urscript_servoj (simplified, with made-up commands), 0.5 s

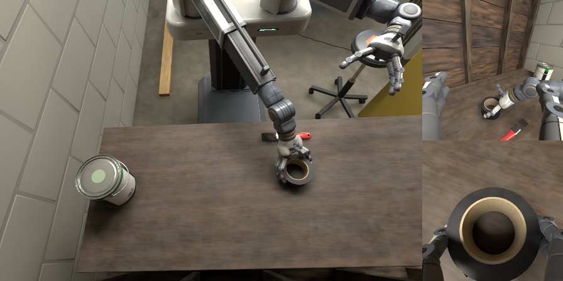R joints -28 77 185 0 -38 90, 709 180 31, 56 30 -77, 47 -88 0, 106, tips 0 -62 147, 12 60 147, -12 62 147. L joints 48 90 4 84 -84 2, 531 337 327, 79 -60 -11, -60 -80 3, 126, tips 0 75 145, 12 -74 147, -12 -74 147. Torso joints 648. Camera 975 -96 885, -42 -3 -91, 2 100 -5
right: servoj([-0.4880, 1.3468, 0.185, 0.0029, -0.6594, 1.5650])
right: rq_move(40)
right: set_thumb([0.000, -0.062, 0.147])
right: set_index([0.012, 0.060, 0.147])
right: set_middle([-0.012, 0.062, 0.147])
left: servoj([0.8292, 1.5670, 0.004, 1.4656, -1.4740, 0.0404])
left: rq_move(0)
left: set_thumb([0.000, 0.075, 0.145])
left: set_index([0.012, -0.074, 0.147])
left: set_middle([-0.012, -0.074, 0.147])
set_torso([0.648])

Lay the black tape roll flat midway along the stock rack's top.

right: servoj([-0.4311, 1.4159, 0.178, -0.0125, -0.7255, 1.5828])
right: rq_move(70)
right: set_thumb([0.000, -0.029, 0.147])
right: set_index([0.012, 0.034, 0.148])
right: set_middle([-0.012, 0.033, 0.148])
